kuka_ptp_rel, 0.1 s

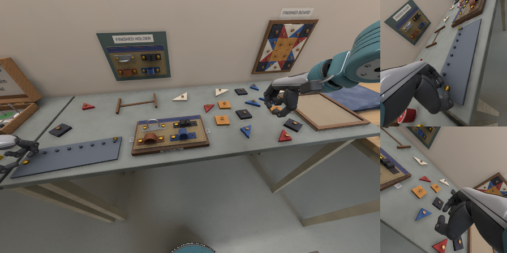R joints 142 78 -107 132 79 -77 55, 473 -309 132, 0 0 -100, 100 0 0, 4, tips 18 33 107, 18 61 108, 6 44 74. L joints 98 91 -86 96 111 -56 -38, 487 478 12, 0 0 -100, -82 58 0, 11, tips 17 -28 106, 17 -66 107, 6 -44 74. Torso joints 178. Base. Head -9 46. Camera 206 -12 381, 69 -11 -72, -15 -99 0

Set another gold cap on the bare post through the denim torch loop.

R: GRIP(4.0)
L: PTP_REL {A1 -0.09, A2 -0.03, A3 -0.06, A4 -0.09, A5 0.06, A6 0.12, A7 -0.13}
L: GRIP(11.3)
